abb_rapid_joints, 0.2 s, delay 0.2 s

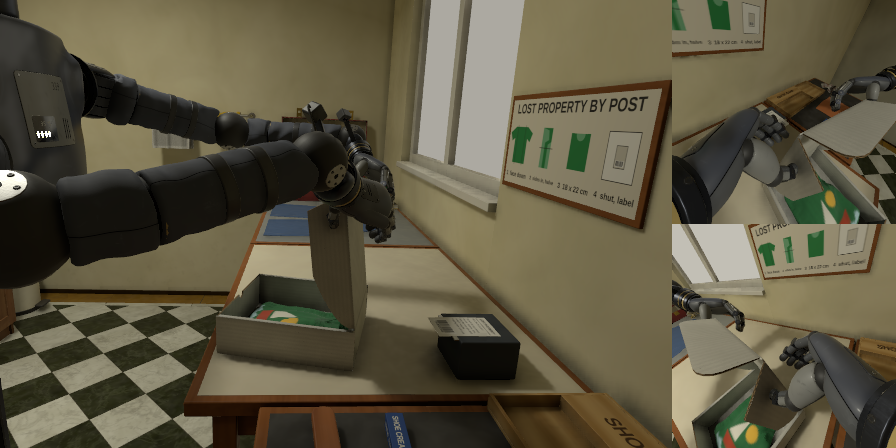R joints 59 35 -57 85 88 -45 33, 624 -40 279, -18 73 -66, 96 26 4, 47, tips 13 15 124, 21 77 125, 4 77 125, -13 78 122, -28 79 110. L joints 72 35 -65 48 125 -68 -15, 665 178 280, -35 -65 -68, -87 50 -3, 43, tips 13 -18 124, 21 -75 126, 4 -75 126, -12 -76 122, -27 -78 109. Torso joints 740. Base. Camera 556 -754 442, 5 97 -23, 100 -4 5
T_ROB_R: MoveAbsJ [58.8,35.5,-56.9,85.3,87.6,-44.6,32.8], vmax, fine, tool0;
T_ROB_R: g_MoveTo 46.7;
T_ROB_R: Set_thumb [13.3,15.3,124.2];
T_ROB_R: Set_index [20.8,77.0,125.5];
T_ROB_R: Set_middle [3.9,77.0,125.0];
T_ROB_R: Set_ring [-12.5,77.8,121.8];
T_ROB_R: Set_little [-27.8,79.5,109.5];
T_ROB_L: MoveAbsJ [71.9,35.1,-65.0,48.2,125.1,-68.2,-15.5], vmax, fine, tool0;
T_ROB_L: g_MoveTo 42.6;
T_ROB_L: Set_thumb [13.1,-17.6,124.1];
T_ROB_L: Set_index [20.9,-74.8,125.6];
T_ROB_L: Set_middle [4.3,-75.5,125.5];
T_ROB_L: Set_ring [-12.2,-75.7,122.0];
T_ROB_L: Set_little [-27.3,-77.9,109.3];
Set_torso [740.1];
Set_base [0.0,0.0,0.0];

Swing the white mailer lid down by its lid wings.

T_ROB_R: MoveAbsJ [57.7,36.0,-57.8,89.1,83.4,-42.0,35.6], vmax, fine, tool0;
T_ROB_R: g_MoveTo 45.6;
T_ROB_R: Set_thumb [16.9,17.0,124.7];
T_ROB_R: Set_index [20.8,77.2,125.5];
T_ROB_R: Set_middle [3.9,77.1,125.4];
T_ROB_R: Set_ring [-12.6,77.3,121.8];
T_ROB_R: Set_little [-27.7,79.3,109.5];
T_ROB_L: MoveAbsJ [69.2,38.3,-63.9,56.1,124.9,-63.6,-15.0], vmax, fine, tool0;
T_ROB_L: g_MoveTo 41.0;
T_ROB_L: Set_thumb [17.0,-19.5,124.8];
T_ROB_L: Set_index [20.8,-74.8,125.8];
T_ROB_L: Set_middle [4.3,-75.4,125.6];
T_ROB_L: Set_ring [-12.2,-75.5,122.0];
T_ROB_L: Set_little [-27.4,-77.7,109.3];
